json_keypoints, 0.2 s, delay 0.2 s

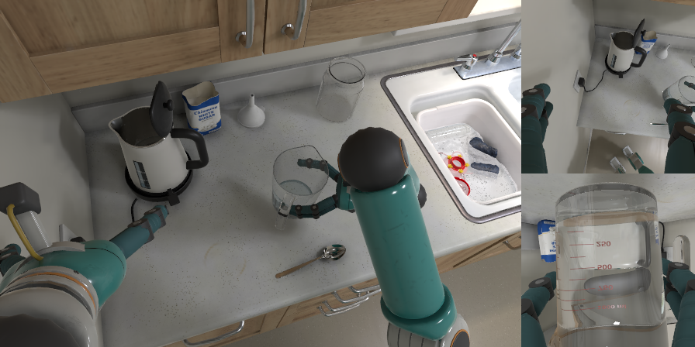R 379 -436 149, 93 24 -26, -25 97 0, 108, tips 0 -65 145, 12 60 147, -12 62 147. L 510 -73 508, 49 -42 -76, -64 -77 1, 126, tips 0 76 146, 12 -74 147, -12 -74 147. Camera 302 -31 882, 20 -46 -86, -88 -47 4
{"right": {"points": [267.3, -465.0, 180.8, 395.3, -498.1, 148.9, 363.4, -373.9, 149.6], "thumb": [0.0, -64.5, 145.4], "index": [11.5, 60.0, 146.9], "middle": [-11.5, 61.6, 146.8]}, "left": {"points": [450.5, -22.6, 600.0, 462.9, -128.7, 508.8, 556.4, -16.4, 507.9], "thumb": [0.0, 75.6, 145.6], "index": [11.5, -74.4, 147.2], "middle": [-11.5, -74.0, 146.9]}}

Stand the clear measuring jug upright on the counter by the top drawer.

{"right": {"points": [198.8, -501.3, 144.0, 323.8, -531.8, 111.5, 299.2, -420.9, 111.1], "thumb": [0.0, -34.4, 147.2], "index": [11.5, 33.5, 147.8], "middle": [-11.5, 34.9, 147.8]}, "left": {"points": [450.8, -22.4, 599.8, 463.2, -128.5, 508.6, 556.6, -16.2, 507.6], "thumb": [0.0, 75.5, 145.7], "index": [11.5, -74.3, 147.2], "middle": [-11.5, -73.4, 147.0]}}
